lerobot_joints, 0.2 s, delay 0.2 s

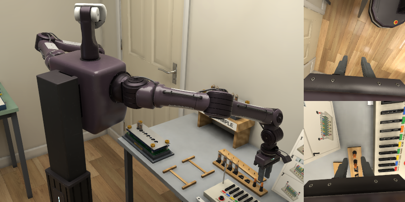R joints 93 71 -123 56 -65 17 4, 424 -635 887, 0 0 -100, -96 28 0, 34. L joints 120 71 -132 105 -74 5 -148, 428 391 963, 0 0 -100, -100 -1 0, 36. Torso joints 780. Base. Camera -716 -944 1741, 70 57 -42, 63 -77 1
{"right_j1.pos": 93.4, "right_j2.pos": 71.3, "right_j3.pos": -122.8, "right_j4.pos": 55.6, "right_j5.pos": -65.2, "right_j6.pos": 17.1, "right_j7.pos": 3.7, "right_grip.pos": 31, "left_j1.pos": 119.5, "left_j2.pos": 71.3, "left_j3.pos": -132.1, "left_j4.pos": 105.2, "left_j5.pos": -74.3, "left_j6.pos": 5.0, "left_j7.pos": -148.1, "left_grip.pos": 32, "t1.pos": 780.1, "forward.pos": 0.0, "left.pos": 0.0, "turn_left.pos": 0.0}

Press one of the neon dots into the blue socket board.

{"right_j1.pos": 86.3, "right_j2.pos": 68.8, "right_j3.pos": -122.2, "right_j4.pos": 52.9, "right_j5.pos": -59.2, "right_j6.pos": 19.4, "right_j7.pos": 6.0, "right_grip.pos": 31, "left_j1.pos": 119.5, "left_j2.pos": 71.4, "left_j3.pos": -132.1, "left_j4.pos": 105.2, "left_j5.pos": -74.3, "left_j6.pos": 5.0, "left_j7.pos": -148.1, "left_grip.pos": 32, "t1.pos": 780.1, "forward.pos": 0.1, "left.pos": 0.0, "turn_left.pos": 0.0}
